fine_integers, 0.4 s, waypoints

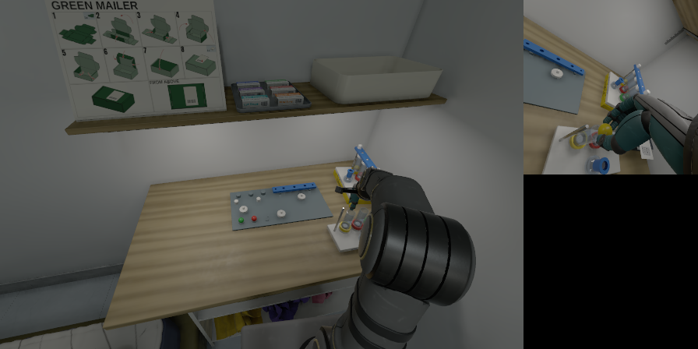R 459 -213 182, -3 2 -100, 87 -49 -4, 17, tips 12 23 104, 18 53 105, 3 54 105. Base. Camera 24 150 710, 76 -8 -64, -10 -99 0
45935,-21251,18157,-26858,-15708,336,1745,1244,2339,10399,1786,5321,10483,289,5367,10498,0,0,0

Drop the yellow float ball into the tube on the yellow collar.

46877,-22701,15461,-27215,-15699,84,245,1340,3322,10127,1736,4635,10285,314,5013,10382,6,11,-1
